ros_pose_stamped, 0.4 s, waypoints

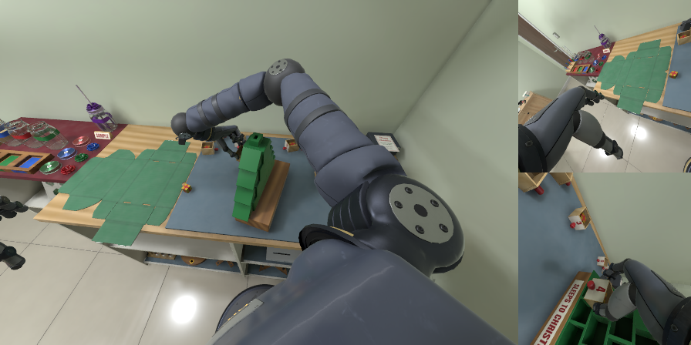R 525 -325 159, -58 -31 -75, 47 -88 0, 44, tips 15 17 124, 24 77 125, 7 77 125, -10 43 56, -22 42 51. L 460 180 332, 0 0 -100, -100 0 0, 96, tips 15 12 123, 21 -106 124, 4 -106 125, -13 -107 122, -28 -104 102. Base. Head -42 50. Camera 108 -51 617, 48 -43 -77, -67 -74 0
right_pose: {position: {x: 0.5253, y: -0.3248, z: 0.1588}, orientation: {x: 0.907, y: 0.229, z: -0.344, w: 0.085}}
right_gripper: {position: 0.0445}
right_thumb: {thumb_x: 0.0147, thumb_y: 0.0174, thumb_z: 0.1245}
right_index: {index_x: 0.0238, index_y: 0.0768, index_z: 0.1253}
right_middle: {middle_x: 0.0065, middle_y: 0.0770, middle_z: 0.1252}
right_ring: {ring_x: -0.0097, ring_y: 0.0432, ring_z: 0.0557}
right_little: {little_x: -0.0220, little_y: 0.0421, little_z: 0.0508}
left_pose: {position: {x: 0.4599, y: 0.1801, z: 0.3318}, orientation: {x: 0.707, y: -0.707, z: 0.000, w: 0.001}}
left_gripper: {position: 0.0960}
left_thumb: {thumb_x: 0.0151, thumb_y: 0.0120, thumb_z: 0.1231}
left_index: {index_x: 0.0211, index_y: -0.1057, index_z: 0.1242}
left_middle: {middle_x: 0.0040, middle_y: -0.1062, middle_z: 0.1253}
left_ring: {ring_x: -0.0125, ring_y: -0.1069, ring_z: 0.1215}
left_little: {little_x: -0.0281, little_y: -0.1044, little_z: 0.1022}
base: {forward: 0.0000, left: 0.0000, turn_left: 0.000}
head: {pan: -0.730, tilt: 0.871}

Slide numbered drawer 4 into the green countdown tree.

right_pose: {position: {x: 0.5162, y: -0.3285, z: 0.1597}, orientation: {x: 0.910, y: 0.232, z: -0.332, w: 0.089}}
right_gripper: {position: 0.0303}
right_thumb: {thumb_x: 0.0167, thumb_y: 0.0421, thumb_z: 0.1189}
right_index: {index_x: 0.0226, index_y: 0.0643, index_z: 0.1233}
right_middle: {middle_x: 0.0057, middle_y: 0.0634, middle_z: 0.1211}
right_ring: {ring_x: -0.0099, ring_y: 0.0426, ring_z: 0.0558}
right_little: {little_x: -0.0217, little_y: 0.0421, little_z: 0.0509}
left_pose: {position: {x: 0.4597, y: 0.1802, z: 0.3319}, orientation: {x: 0.707, y: -0.707, z: 0.000, w: 0.000}}
head: {pan: -0.726, tilt: 0.864}
